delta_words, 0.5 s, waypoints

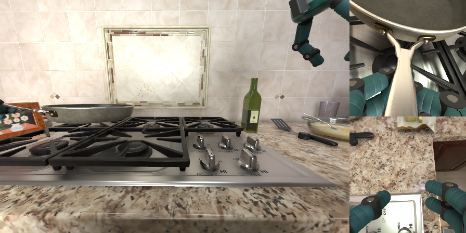R 319 -80 250, 48 88 1, 0 1 -100, 42, tips 0 -30 146, 12 29 147, -12 29 147. L -421 51 293, 36 73 58, 92 -18 -34, 0, tips 0 -16 118, 12 -1 134, -12 2 130. Base. Head 0 10. Camera 185, 0 18 98, 100 0 0

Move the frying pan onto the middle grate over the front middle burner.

R down 1 near 1 open 1t500500500i500500500m500500500 L right 39 up 6 near 25 tipaway 4 cw 24 tipright 2t500491486i500515489m500512492 B500500500
